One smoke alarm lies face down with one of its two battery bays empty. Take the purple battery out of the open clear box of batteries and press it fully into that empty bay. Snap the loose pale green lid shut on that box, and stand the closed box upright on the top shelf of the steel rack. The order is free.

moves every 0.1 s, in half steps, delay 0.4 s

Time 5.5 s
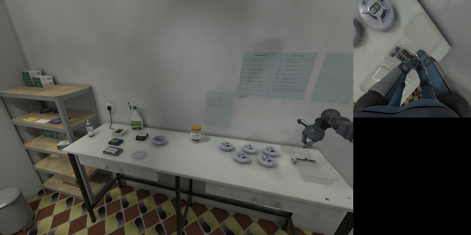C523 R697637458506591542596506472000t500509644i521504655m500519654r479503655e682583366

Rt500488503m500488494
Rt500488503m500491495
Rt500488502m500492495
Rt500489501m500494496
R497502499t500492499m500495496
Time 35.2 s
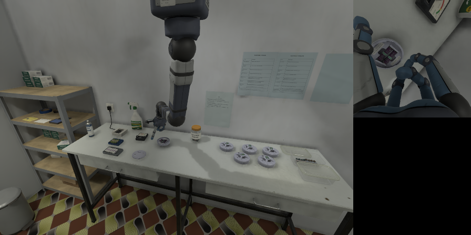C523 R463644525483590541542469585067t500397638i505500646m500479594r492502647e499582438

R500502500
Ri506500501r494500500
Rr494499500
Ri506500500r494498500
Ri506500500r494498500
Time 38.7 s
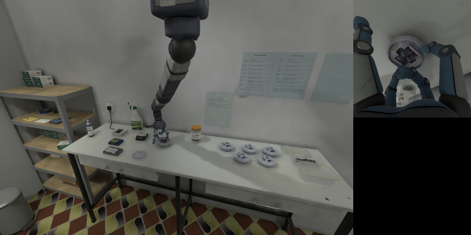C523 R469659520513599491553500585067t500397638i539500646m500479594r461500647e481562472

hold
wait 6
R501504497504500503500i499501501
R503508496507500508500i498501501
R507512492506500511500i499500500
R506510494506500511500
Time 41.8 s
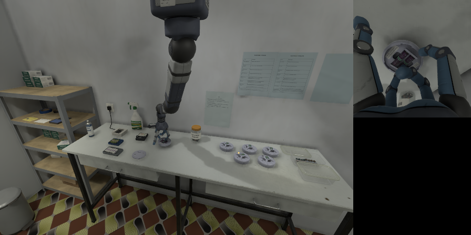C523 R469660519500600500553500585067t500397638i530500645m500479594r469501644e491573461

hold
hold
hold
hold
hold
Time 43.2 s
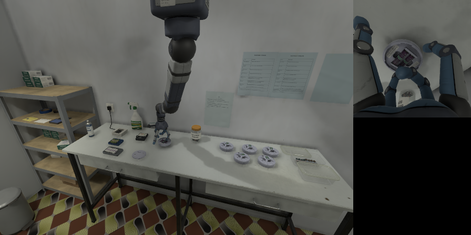C523 R470658519501600500553500585067t500397638i541500647m500479594r459500647e491573460

R507474496534500511500
R506474494534500511500
R507476496532500512500
R505478497531500510500
R505482497525500509500
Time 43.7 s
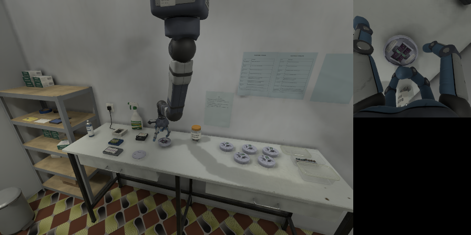C523 R470650520494598517554488583067t500397638i541500647m500479594r459500647e496580446

R502488499517498506500
R503494501
R500498500503500501500
hold
hold
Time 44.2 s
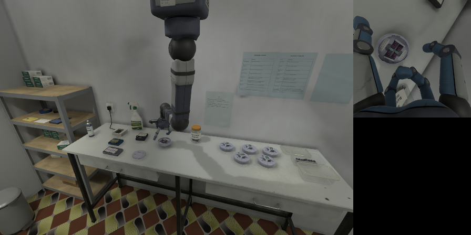C523 R472643519484588545556470577067t500397638i541500647m500479594r459500647e504584427

R512516484496500497500
R522532470494500497500
R530542459493502495500
R532544459493502495500
R524546469
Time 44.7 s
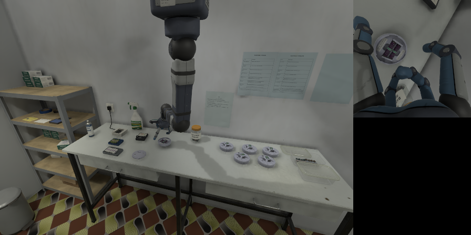C523 R472642519483586547556469577067t500397638i541500647m500479594r459500647e504584426

R512544484
R502544495499500498500
R496540500
R489524508498500501500
R483510511499498503500
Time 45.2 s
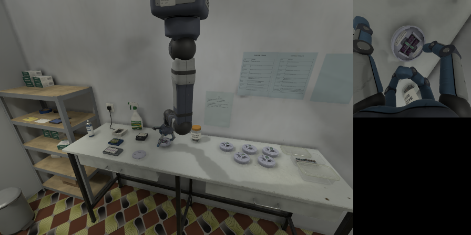C523 R479653510487590542555471578067t500397638i541500647m500479594r459500647e506584421

R479502516
R477500513499500503500
R478498514
R478500514
R476500515499500503500
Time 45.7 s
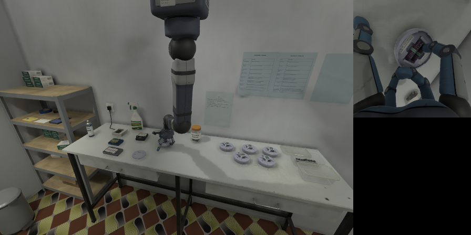C523 R477661511487590542555472579067t500397638i541500647m500479594r459500647e505584424

R478498514
R485496510498498501500
R490490508
R500480500501500502500
R510466492503500501500
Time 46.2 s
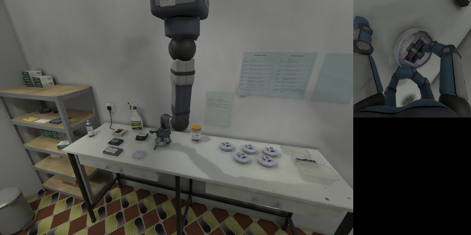C523 R471661515485590541556473579067t500397638i541500647m500479594r459500647e503584429

R518448488507500501500
R518432488510502501500
R517438489507502501500
R512452493505500502500
R507474496
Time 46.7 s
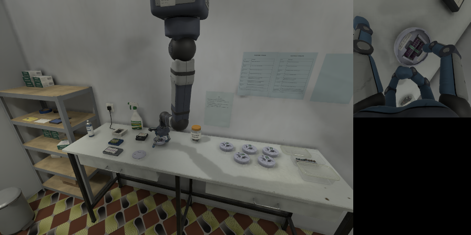C523 R469657515484590541555473579067t500397638i541500647m500479594r459500647e503584429

R504494498502500499500
R500500500
hold
R503500501501502502500
R520496503503512505500
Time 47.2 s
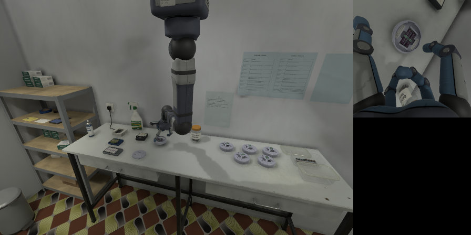C523 R473643513483587547556469577067t500397638i541500647m500479594r459500647e506584421

R543488504506526511500
R572482506510542518500
R593478508514556522500
R606478506513562525500
R610482501512566526500
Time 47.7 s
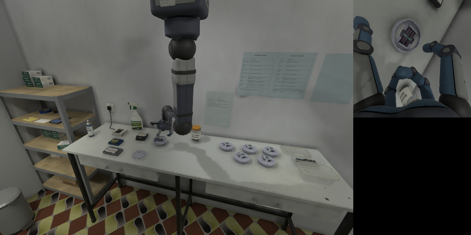C523 R475642513484586549559469574067t500397638i541500647m500479594r459500647e506584419

R612488496506568524500
R611494489499568523500
R607498487495564523500
R594502485494556522500
R573502487493544517500
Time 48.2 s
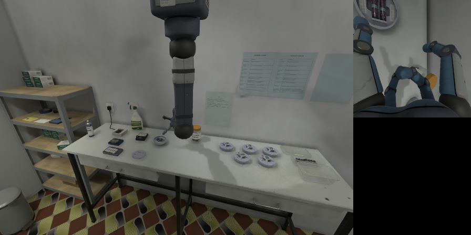C523 R500637515496578563593480531067t500397638i541500647m500479594r459500647e507584409

R548502492494530510500
R525502495497516504500
hold
hold
hold
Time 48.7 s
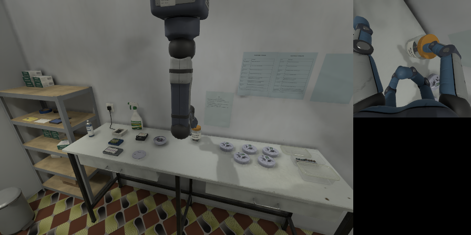C523 R527636512512581557598501478067t500397638i541500647m500479594r459500647e504584410

B500498500
B500494500
B500488500
B500481500
B500474500
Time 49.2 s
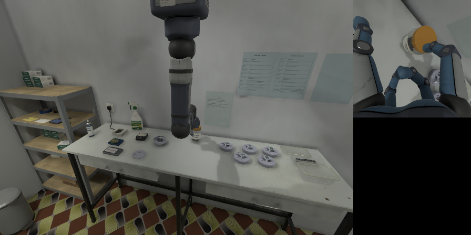C523 R530637511515582555596502471067t500397638i541500647m500479594r459500647e504584411

B500468500
B500462500
B500457500
B500452500
B500447500
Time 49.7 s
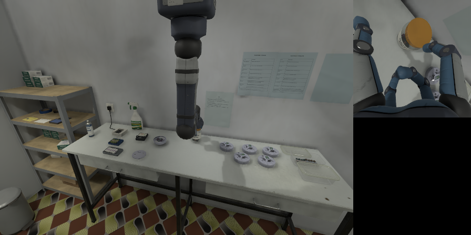C523 R538637509515582555596502471067t500397638i541500647m500479594r459500647e511584409

B500443500
B500439501
B500436501
B500433500
B501431500
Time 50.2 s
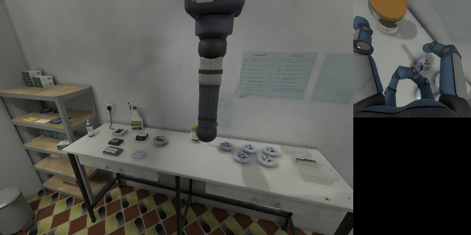C523 R561637502515582555596502471067t500397638i541500647m500479594r459500647e535584402

B501429500
B500428500
B500428500
B500428500
B500429500
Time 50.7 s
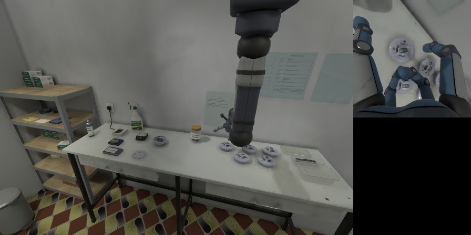C523 R595637492515582555596502471067t500397638i541500647m500479594r459500647e569584392

B500430501
B500432501
B499435500
B499438500
B499442500
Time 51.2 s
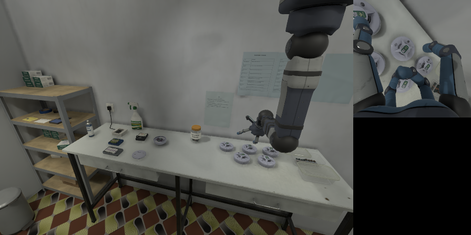C523 R633637480515582555596502471067t500397638i541500647m500479594r459500647e607584381

B499446500
B500450500
B500455500
B500461500
B499467500
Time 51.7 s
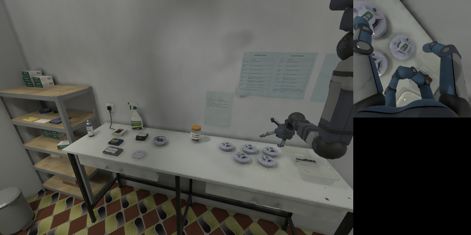C523 R667637470515582556596502471067t500397638i541500647m500479594r459500647e641584371

B499472500
B500478500
B500485500
B500492500
hold
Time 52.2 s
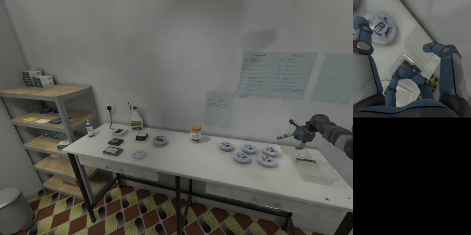C523 R690637463515582556596502471067t500397638i541500647m500479594r459500647e663584364

hold
hold
hold
hold
Rt500502501i505500501m500504512r495500501
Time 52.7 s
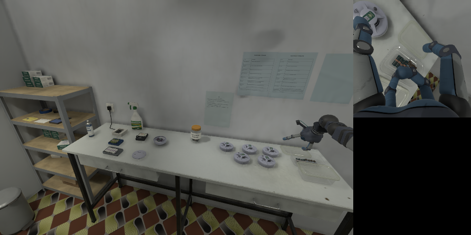C523 R696637461515582556596502471067t500397638i541500647m500479594r459500647e670584362

Rt500507504i518500503m500521538r482500503
Rt500511506i533500502m500568555r467500502
Rt500513507i534500499m500594540r463500499
Ri528500497m500585515r472500497
Ri515500497m500551496
hold
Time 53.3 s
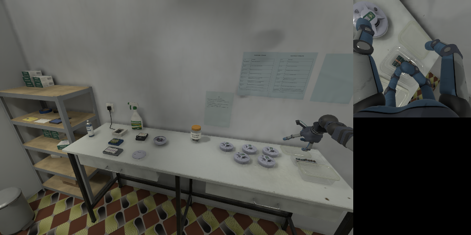C523 R696637461515582556596502471072t500401641i552500649m500489620r448500649e670584362

hold
Rt500504500i506500497m500503498r495500497
Rt500506501i512500493m500491502r489500494
Rt500524507i512500494m500485505r488500494
Rt500524506i511500494m500485504r489500494
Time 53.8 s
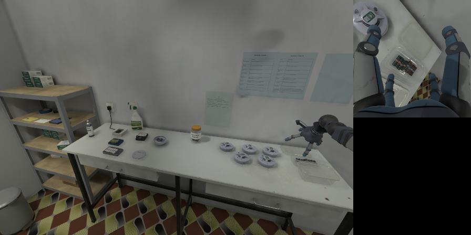C523 R696637461515582556596502471150t500413647i585500647m500584647r414500647e670584362

Rt500524505m500484503r493500496
Rt500529500m500484502
Rt500530498m500484502
Rt500530494m500487500
Rt500529490m500491500
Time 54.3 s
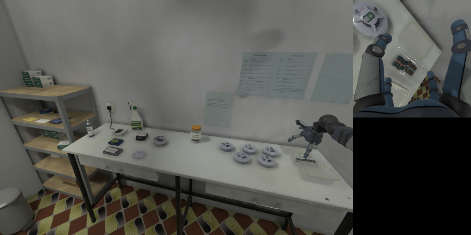C523 R696637461515582556596502471118t500437653i599500640m500571651r401500640e670584362

Rt500528487m500494499
Rt500526484m500495499
Rt500523482m500495499
R501500502499498498500t500511490m500498499
R505504509497486490500t500509492m500498499
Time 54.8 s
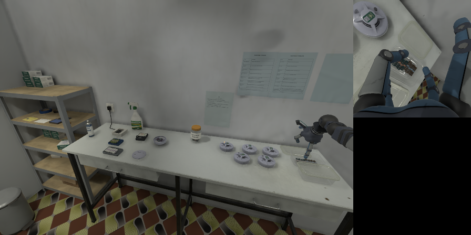C523 R696637461515582556596502471052t500483646i601500639m500551652r399500639e670584362

R511508517492470481500t500507494m500498499
R516510525486454471500t500507494m500498499
R519514531483442461500t500507493m500498499
R521516534482436459500t500507490m500498499
R524516535482434459500t500507488m500497499
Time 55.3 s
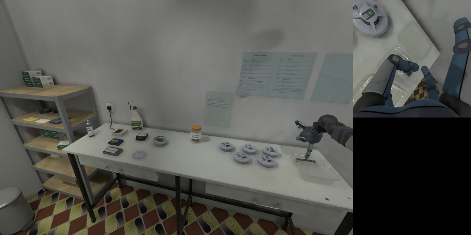C523 R697638463515582555598494483017t500512625i601500639m500545650r399500639e671584364

R525514537481432460500t500506490
R522516536481430460500t500506491m500497499
R522516536482432462500t500504493
R522518531483434464500m500498499
R518524529483446473500t500501497m500498499
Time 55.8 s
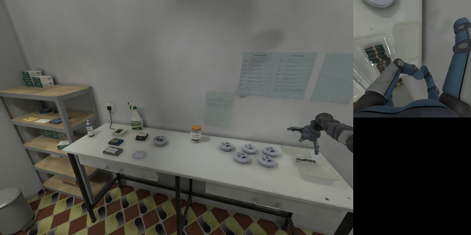C523 R703642471515585550586464536004t500522611i601500639m500542649r399500639e674584374

R513534525485460481500t500500498m500498499
R511540519487474489500t500500498m500498499
R506548515487486498500t500500498
R505554513488494502500t500500498
R505556513488498502500t500500498
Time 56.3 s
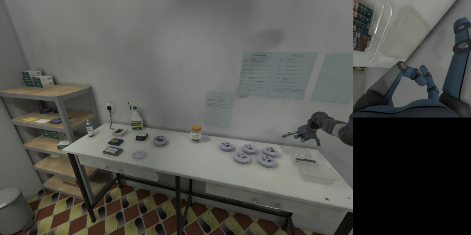C523 R708648480514589544537454581000t500527603i601500639m500539648r399500639e678582388

R503552510490500503500t500500498
R502542508495500503500
R501534502496500502500
R500526500
R500522500
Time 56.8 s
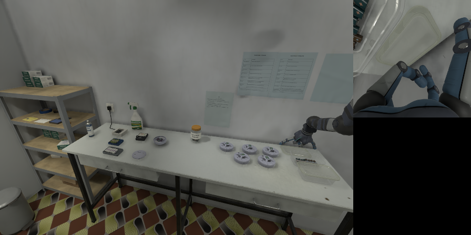C523 R710662484511593535528463589000t500527600i601500639m500537647r399500639e683578402

R500520500
R500512500
hold
hold
Ri494500504r507500504
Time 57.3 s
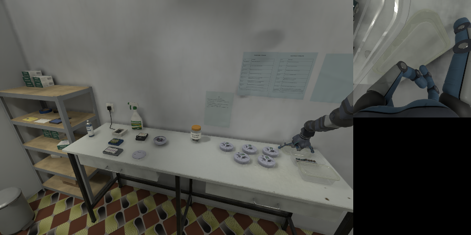C523 R710670484510594533528466590000t500527599i601500639m500537647r399500639e686573411

Ri493500504
Ri493500504m500499499r507500504
Ri493500504r507500504
Ri493500504r507500504
Ri493499503
Ri495499502r505500502
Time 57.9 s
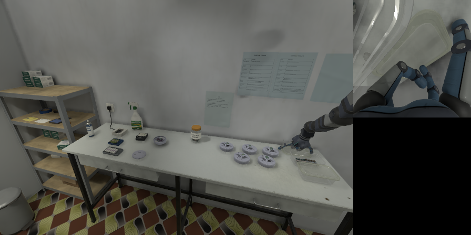C523 R710671484510594533528465590000t500527599i597500641m500538647r403500641e687572413

Rm500501501
Ri497499501r503499501
Ri498499501
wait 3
R499500498
R499498498
R499498498
R500496500
R500492500
